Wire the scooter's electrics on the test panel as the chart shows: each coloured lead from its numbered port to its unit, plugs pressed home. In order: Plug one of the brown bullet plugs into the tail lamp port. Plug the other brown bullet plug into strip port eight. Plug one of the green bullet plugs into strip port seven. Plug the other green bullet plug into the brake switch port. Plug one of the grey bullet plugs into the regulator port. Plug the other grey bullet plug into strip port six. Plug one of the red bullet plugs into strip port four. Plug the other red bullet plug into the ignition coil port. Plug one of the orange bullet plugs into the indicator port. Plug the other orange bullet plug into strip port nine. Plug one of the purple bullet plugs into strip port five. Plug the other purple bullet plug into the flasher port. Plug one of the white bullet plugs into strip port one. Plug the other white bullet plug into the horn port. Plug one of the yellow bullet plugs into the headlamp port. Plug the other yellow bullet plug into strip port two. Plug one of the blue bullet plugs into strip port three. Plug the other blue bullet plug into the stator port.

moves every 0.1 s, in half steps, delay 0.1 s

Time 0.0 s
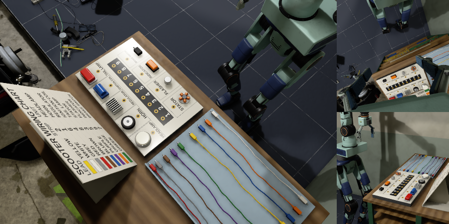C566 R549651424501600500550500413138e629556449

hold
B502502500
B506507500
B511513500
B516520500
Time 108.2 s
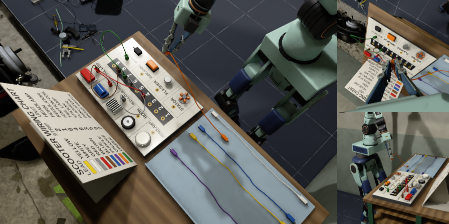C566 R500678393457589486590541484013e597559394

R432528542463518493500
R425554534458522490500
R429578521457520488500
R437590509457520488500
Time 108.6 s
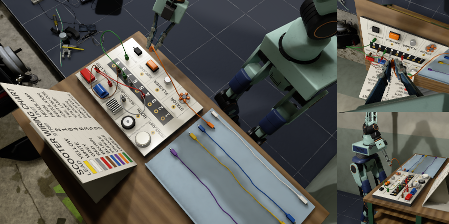C566 R487687400461586468589527464013e579565397

R449596499458520486500
R464592496464518487500
R480584495476514490500
R494570495486508493500
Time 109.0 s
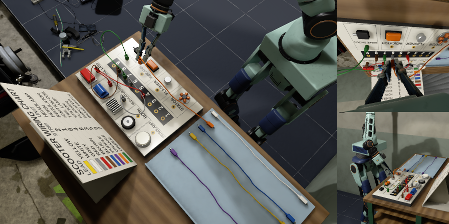C566 R477709400464578448584503447013e552587410

R500550496
R501530498
hold
hold
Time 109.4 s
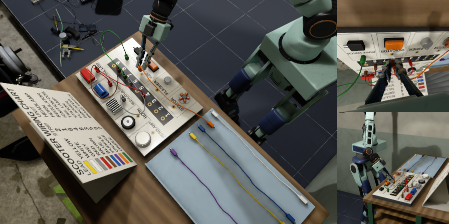C566 R476716400465577447584501446013e548592412

hold
hold
hold
R504510500498500499500
R507520499497502501500
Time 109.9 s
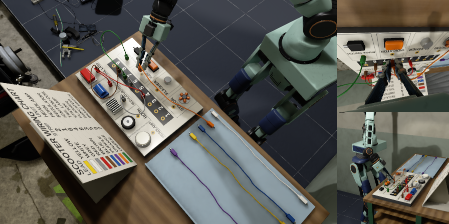C566 R477716399465577447584501446013e548591412

R504522500497502501500
R502516501
R500510500
R500510500
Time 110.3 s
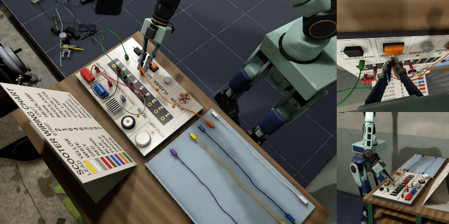C566 R477720399464576446583500445013e547594414

R500514500
R500518500
R500520500
R500520500
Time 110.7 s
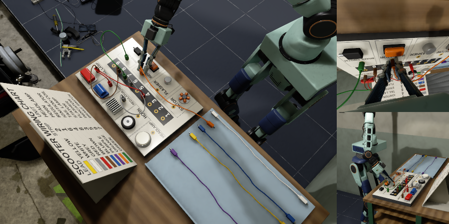C566 R477722399464576446583500445013e546596415

R500516500
hold
R500508500
R500504500
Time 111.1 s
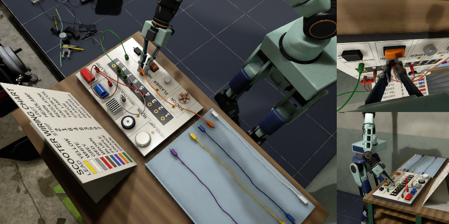C566 R477723399464576446583501445013e546596415

R500500500
R500498500
hold
hold
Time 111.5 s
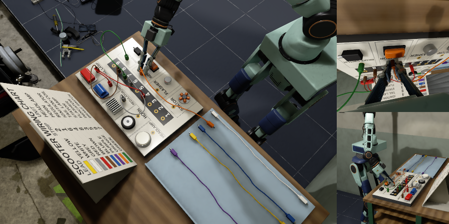C566 R477723399464576446583500445013e546596415

R502498501500500500514
R502498501500500500507
hold
hold
R504492504
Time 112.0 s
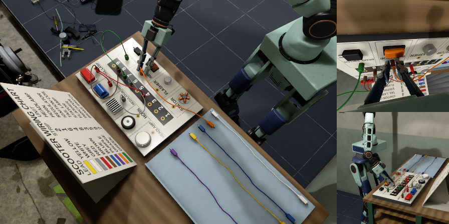C566 R478722399464576446583500445021e546595415

R511476514
R525450526500500500504e527464496
R542422532
R552404530497502492500
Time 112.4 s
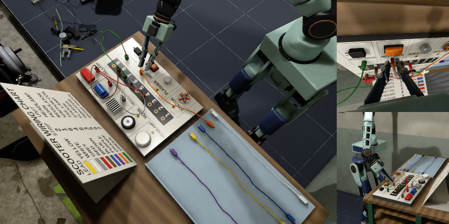C566 R480717403464576447583500445021e549591414

R555396528495508479500
R547398517492516467500
R535402511490522457500
R528410503491526451500
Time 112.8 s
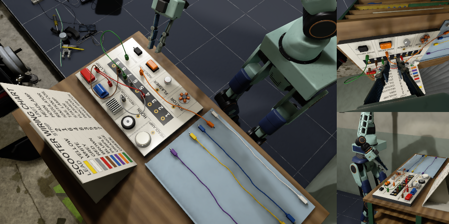C566 R492692409472580446576484437025e565575409

R526424493493528447500
R530454470494528445500
R538496445495528446500
R545528428498530445500e479512458
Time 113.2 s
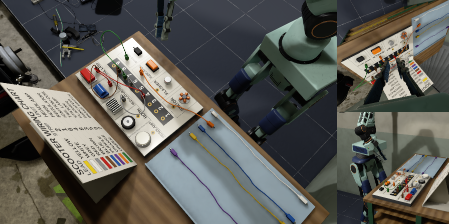C566 R498679406490584446554459426025e567572404

R547542419500530446500e474516454
R548546417502530447500e474520454
R547546419505530449500
R548548417508530448500
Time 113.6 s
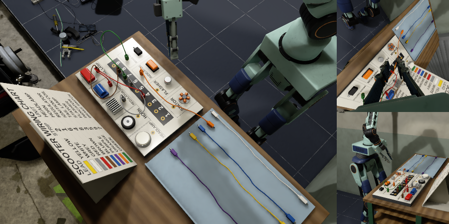C566 R508687390511584446516445418025e562575394

R549548415511528447500
R548548417512528448500
R547546419514528449500
R546550420516528450500
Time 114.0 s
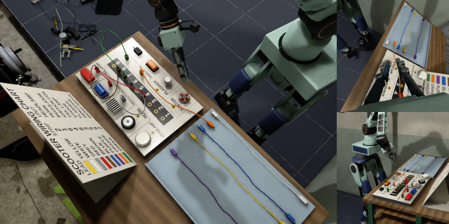C566 R519697371532579448476454414024e556582384

R545558424518526451500
R542568429519524449500
R535574439519522453500e459582448
R529568452518518464500
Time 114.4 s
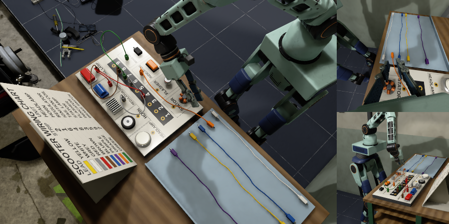C566 R529712353554569451445485418025e546599370

R519550467511512479500
R511528483504506491500
R503510495
R501502498500500500500
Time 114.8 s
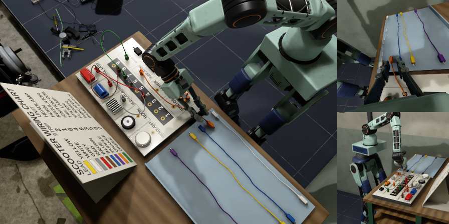C566 R533721347560564452438500422025e543607366

hold
hold
R511502496505500507500
R521506490511500514500
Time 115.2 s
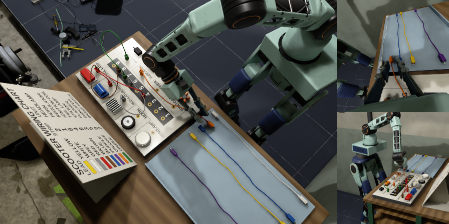C566 R533721347560564452438500422024e543607366

R530508484515502519500
R534512486517502520500
R526516488513500515500
R515520492507498508500
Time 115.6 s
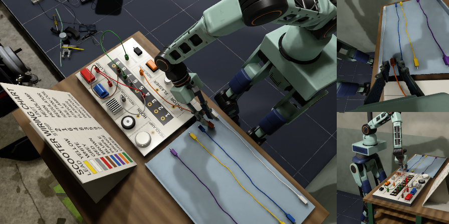C566 R540724344550577459437500423025e553596359

R506518496
R504514497
hold
hold
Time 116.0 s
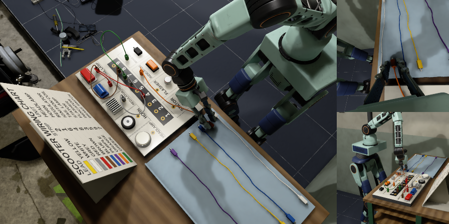C566 R542727343549578461437500422024e553598358

R498500499500500500476
hold
R500500500
hold
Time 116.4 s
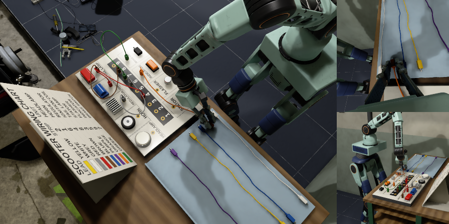C566 R541727343549578461437500422015e553598358

hold
hold
R500482500498500504500
R496462503498496508500
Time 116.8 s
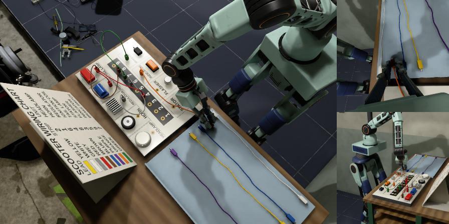C566 R541727343548578461437500422014e554596358

R484434514496490518500
R468412524491486527500e555426529
R452402538489480535500
R437398545489476539500
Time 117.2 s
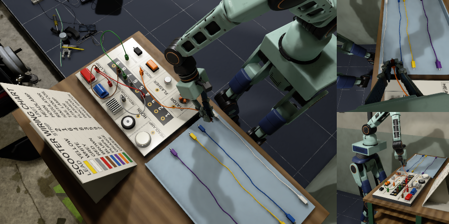C566 R536711347538584460445486418014e565581365

R433402549489476539500
R428404549491476540500
R421416555495474542500
R414434560496474543500
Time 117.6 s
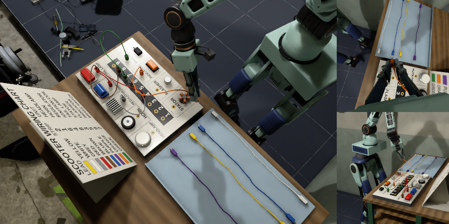C566 R523692356520589459466467412014e574571374

R402460563497472546500
R391482566499472547500
R386494568501472547500e465514521
R387500569503472548500
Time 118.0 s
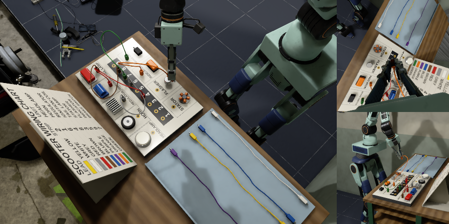C566 R499682372496591459502459409014e572570383

R387500569505474547500
R384500572507474548500
R385502570509474549500
R387506569511476550500
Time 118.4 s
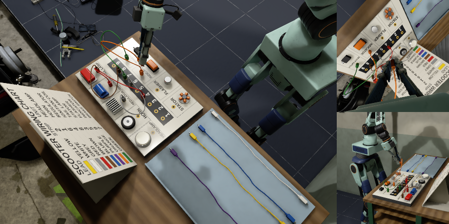C566 R477682385476588459531467411014e565574388

R390510568513476549500
R395520562515478546500e453544541
R414544547512486535500
R435570532508490524500
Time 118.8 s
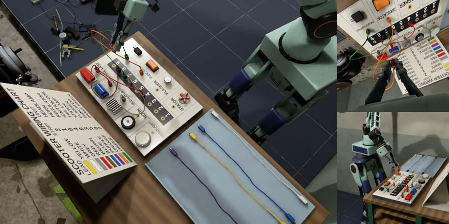C566 R451685401453579460557493418014e552586400

R462592521504496513500
R487606513
R507600513
R520582514
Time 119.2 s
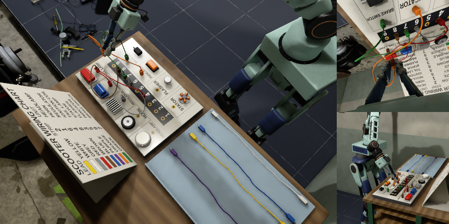C566 R444705405448576461560500420014e543597407

R521558515e486524515
R514534512e492514507
R509518504e496508503
hold
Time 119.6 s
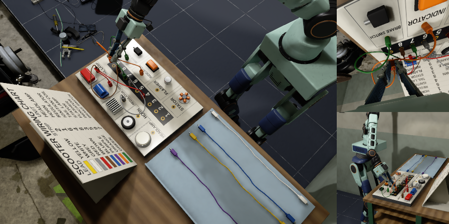C566 R448716409448576461559500420014e541601409

hold
hold
R493500496502500501500
R487504494504500502500
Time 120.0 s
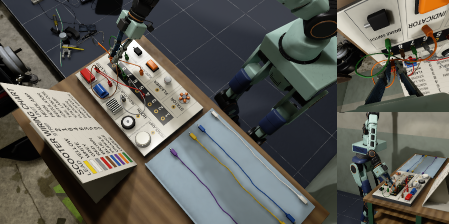C566 R447716409447576461559500420014e541601409

R490516493
R497522496
R505516503
R508506506
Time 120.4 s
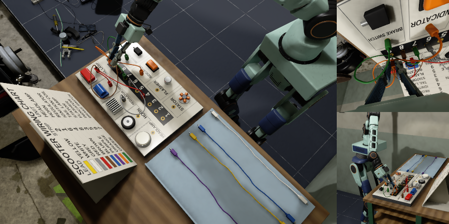C566 R447719408447576462559501420014e540603409

R507500504
R505500503
R504502502
R502506501
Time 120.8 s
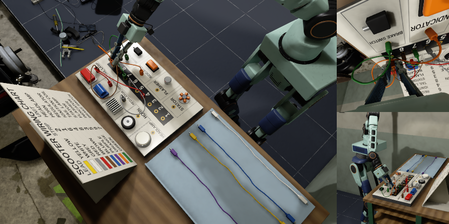C566 R448719408447576462559502420014e540602410

R500510500
R499510502
R500512500
R499518497
